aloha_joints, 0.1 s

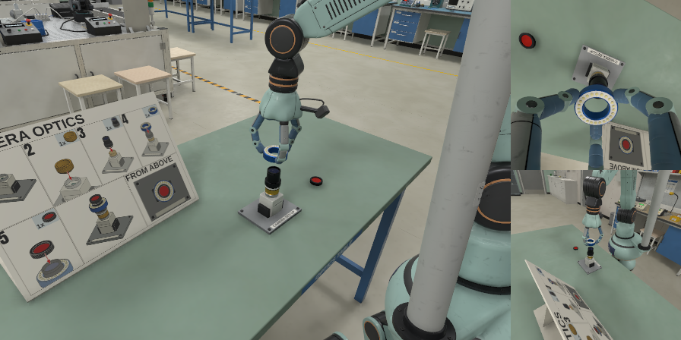R joints -38 4 113 -7 55 -60, 308 244 182, 0 0 -100, -22 98 0, 51, tips 0 -32 146, 28 17 146, -30 17 146. Torso joints 219. Base. Camera -250 598 551, 74 -40 -54, -45 -89 5
[-0.671, 0.070, 1.970, -0.129, 0.963, -1.051, 0.36, 0.000, -0.032, 0.146, 0.028, 0.017, 0.146, -0.030, 0.017, 0.146, 0.219, 0.000, 0.000, 0.000]

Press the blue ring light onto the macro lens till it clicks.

[-0.685, 0.067, 1.974, -0.131, 0.965, -1.070, 0.25, 0.000, -0.010, 0.137, 0.003, 0.002, 0.134, -0.003, 0.000, 0.133, 0.219, 0.000, 0.000, 0.000]
